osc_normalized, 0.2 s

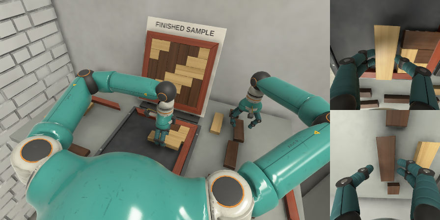R 545 -365 54, 1 0 -100, 7 100 0, 53, tips 0 -35 145, 12 35 147, -12 35 147. L 377 -33 62, -1 0 -100, 98 -19 -1, 39, tips 0 29 145, 12 -27 147, -12 -27 146. Base. Camera -137 -122 680, 74 13 -66, 20 -98 3

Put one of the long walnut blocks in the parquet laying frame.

[0.000, 0.000, 0.000, 0.000, 0.000, 0.000, 0.16, 0.000, 0.000, 0.000, 0.000, 0.000, 0.000, 0.000, 0.000, 0.000, 0.003, -0.015, -0.015, -0.005, 0.003, 0.014, 0.61, 0.000, 0.000, 0.000, 0.000, 0.000, 0.000, 0.000, 0.000, 0.000, 0.000, 0.000, 0.000]
